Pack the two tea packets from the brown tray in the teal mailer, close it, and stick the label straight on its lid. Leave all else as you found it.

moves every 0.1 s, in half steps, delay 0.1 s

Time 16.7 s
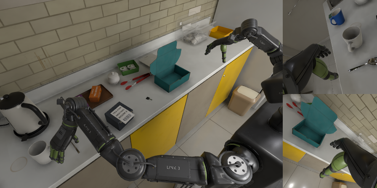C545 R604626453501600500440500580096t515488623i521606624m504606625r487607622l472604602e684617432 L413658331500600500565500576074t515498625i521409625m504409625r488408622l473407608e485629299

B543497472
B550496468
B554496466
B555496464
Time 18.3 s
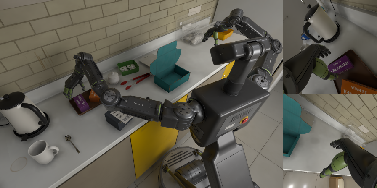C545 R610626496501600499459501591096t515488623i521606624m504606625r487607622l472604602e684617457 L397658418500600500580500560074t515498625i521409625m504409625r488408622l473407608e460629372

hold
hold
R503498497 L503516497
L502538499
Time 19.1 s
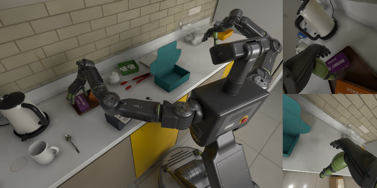C545 R610627496501600499459501591096t515488623i521606624m504606625r487607622l472604602e684617457 L397671418500600500580500560074t515498625i521409625m504409625r488408622l473407608e459634370

L502540499
L502532499
L502518499
hold
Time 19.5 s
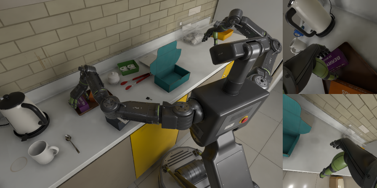C545 R610626496501600499459501591096t515488623i521606624m504606625r487607622l472604602e684617457 L397679418500600500580500560074t515498625i521409625m504409625r488408622l473407608e459638368

hold
Lt500496500i500506500m500505500r500505500l500503501
hold
Lt500496500i500505500m500505500r500505500l500508501
Lt500496500i500506500m500505500r500505500
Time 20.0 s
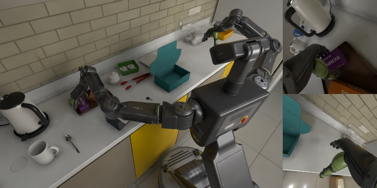C545 R610626496501600499459501591096t515488623i521606624m504606625r487607622l472604602e684617457 L397680418500600500580500560066t515495625i521414625m504413625r488412622l473410609e459639368

Lt500496500m500505500r500505500l500505500
Lt500496500i500505500m500505500r500505500l500505500
Lt500496500i500505500m500505500r500505500l500505500
Lt500496500i500505500m500505500r500505500l500505500
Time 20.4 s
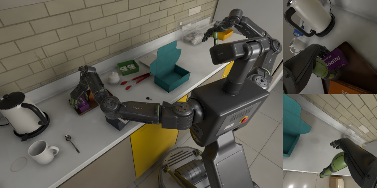C545 R610626496501600499459501591096t515488623i521606624m504606625r487607622l472604602e684617457 L397680418500600500580500560056t515490625i521419625m504419625r488418622l473418609e459639368

Lt500496500i500505500m500505500r500505500l500505500
Lt500499500i500501500m500501500r500506500
Lt500494500i500501500
Lt500489499i500503499m500501499r500501500
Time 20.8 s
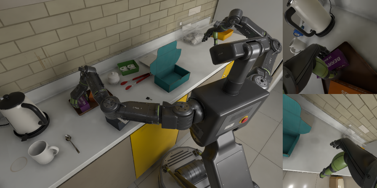C545 R610626496501600499459501591096t515488623i521606624m504606625r487607622l472604602e684617457 L397680418500600500580500560053t516490625i521423625m504422626r488424622l473424609e459639368

Lt500486499i500505500m500502499r500501500
hold
Lt499487498i500507499m500505499
hold
Lt499488499
L502494499m500504500l500501500
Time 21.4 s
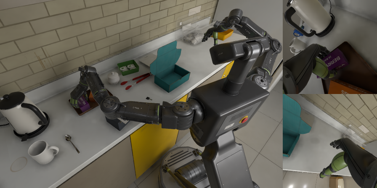C545 R610626496501600499459501591096t515488623i521606624m504606625r487607622l472604602e684617457 L397680418500600500580500560050t516488624i521423625m504423625r487423622l473424609e459639368

L502476499
L502454499
L506436500499502502500
L514428502499506502500
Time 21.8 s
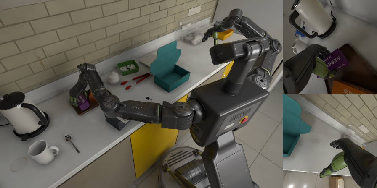C545 R610626496501600499459501591096t515488623i521606624m504606625r487607622l472604602e684617457 L397674418500600500580500560050t516488625i521423625m504423626r487423622l472424609e459637369

L532438505500518500500e496476480
L548454506498528499500
L558468507498534501500
L564474511498536501500
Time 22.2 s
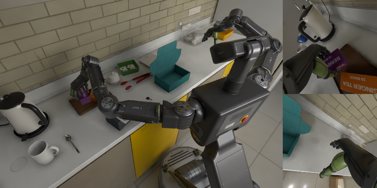C545 R610626496501600499459501591096t515488623i521606624m504606625r487607622l472604602e684616457 L404662419499600499588501547050t516488625i521423625m504423626r487423622l472424609e458633364

L563476513498538501500
L565480513498538501500t498487499m500503499r500502499
L565482511498536501500
L565482511498536501500
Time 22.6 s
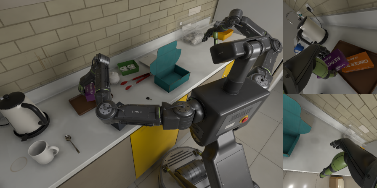C545 R610627496501600499459501591096t515488623i521606624m504606625r487607622l472604602e684616457 L418658422497600498598503521050t515488625i521423625m504423625r487424622l472424609e457633356

L565482513498538501500
L565484513496538499500
L565486511496536499500e502490486
L567486512498536501500
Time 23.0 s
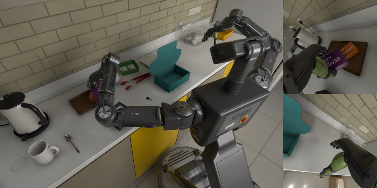C545 R610627496501600499459501591096t515488623i521606624m504606625r487607622l472604602e684616457 L431655425495600496600504493050t515488625i521424625m504423625r487423621l472424609e457633352

L567486512498538501500
L567486512498538501500
L568488510496536501500
L570488511496536501500
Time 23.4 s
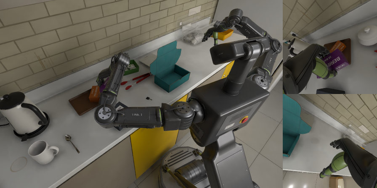C545 R610626496501600499459501591096t515488623i521606624m504606625r487607622l472604602e684617457 L445653428492600496594506466050t515488625i521424625m504423625r487423621l472424609e457632350

L570488511498538501500
L568488510498538501500
L568488510498536499500
L570488511498536499500
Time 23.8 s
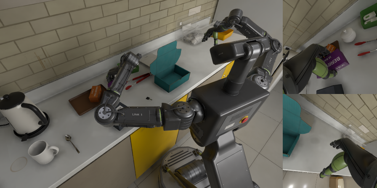C545 R610627496501600499459501591096t515488623i521606624m504606625r487607622l472604602e684617457 L460650430490599496581506441050t515488625i521424625m504423625r487423621l472424609e457631351

L570488509498538501500
L570488509498538501500
L570488509498536501500e501488517
L570488509498536501500
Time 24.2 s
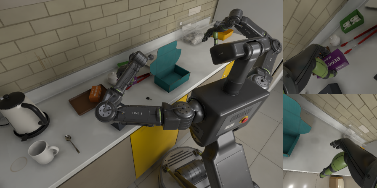C545 R610627496501600499459501591096t515488623i521606624m504606625r487607622l472604602e684617457 L475648433488599497562505421050t515488625i521424625m504423625r487423621l472424609e457631354

L570490511498538501500
L570492511498538501500
L568490510500538500500
L568490510500538500500
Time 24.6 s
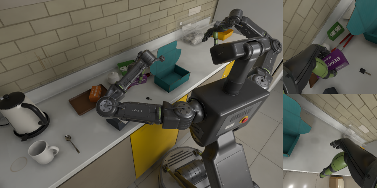C545 R610627496501600499459501591096t515488623i521606624m504606625r487607622l472604602e684617457 L490647435486599499537504407050t515488625i521424625m504423625r487423621l472424609e458629359

L568492510499536502500
L567494512499536502500
L565494513499538502500
L564496515498538501500e507492533
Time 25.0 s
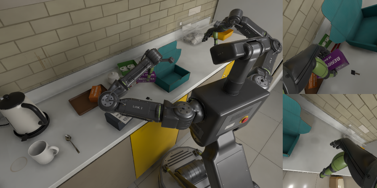C545 R610627496501600499459501591096t515488623i521606624m504606625r487607622l472604602e684617457 L504646438485599502510504401050t515488625i521424625m504423625r487423621l472424609e459628366

L562500517499536502500
L562502517499536502500
L559504520499536502500
L558506524500538500500
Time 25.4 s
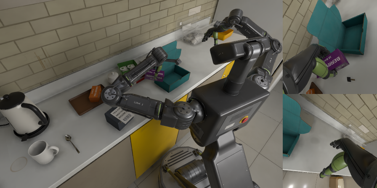C545 R610627496501600499459501591096t515488623i521606624m504606625r487607622l472604602e684617457 L518646442484599506483503402050t515488625i521424625m504423625r487423621l472424609e461627375

L557510526500538500500
L553512526499536502500
L552518528499536502500
L548522533499538502500
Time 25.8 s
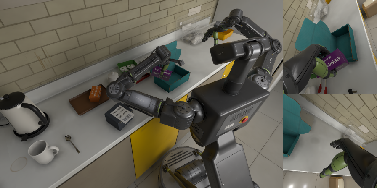C545 R610627496501600499459501591096t515488623i521606624m504606625r487607622l472604602e684617457 L530649449485598509457502410050t515488625i521424625m504423625r487423621l472424609e465629384

L545528539499538502500t500487499r501501500
L542532542498536499500
L537534543498534499500
L530532538500530500500
